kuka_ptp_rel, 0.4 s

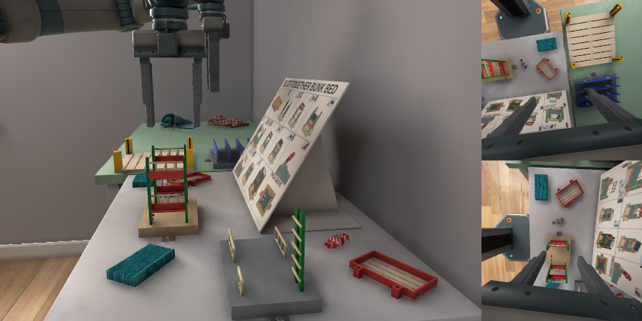R joints 94 9 -86 105 -85 92 13, 493 72 991, 0 1 -100, 99 -11 0, 78. L joints 102 55 -91 103 99 -97 48, 586 348 1045, 0 0 -100, 0 100 0, 128. Torso joints 685. Base. Camera 527 -668 1085, 13 96 -23, 99 -13 0

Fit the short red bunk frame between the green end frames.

R: PTP_REL {A1 -0.45, A2 4.77, A3 -0.42, A4 -1.15, A5 -1.48, A6 -1.14, A7 10.19}
L: PTP_REL {A1 -0.07, A2 0.10, A3 -0.01, A4 0.07, A5 -0.05, A6 0.08, A7 -0.03}
SET_torso({t1 0.8})
